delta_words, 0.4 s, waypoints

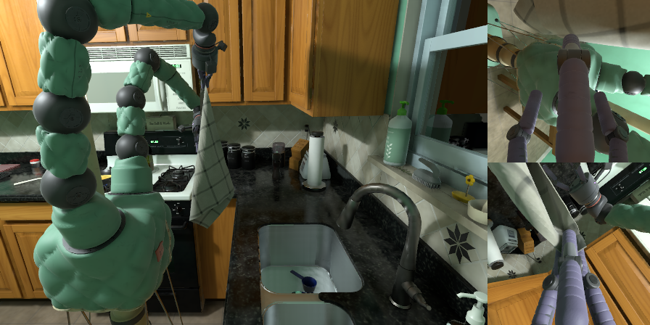R -142 11 986, -15 74 65, -99 -17 -3, 3. L -198 278 1143, 10 57 -81, 56 -71 -43, 70. Camera 842, -1 30 95, 100 2 0

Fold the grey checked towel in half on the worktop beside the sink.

R left 4 down 2 tipnear 7 ccw 24 tipright 17 close 3 L right 0
